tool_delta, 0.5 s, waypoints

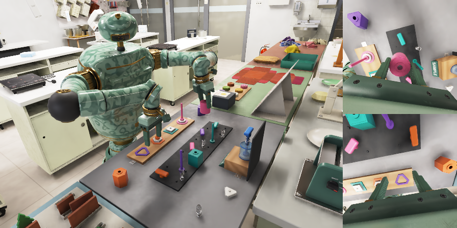R -99 496 751, -5 100 4, -55 1 -83, 66. L 143 446 960, 15 99 6, 45 -1 -89, 49. Base. Camera 616, -2 46 89, 100 5 0

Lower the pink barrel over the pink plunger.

R469667534499507496500 L453359469510500448492 B500500500
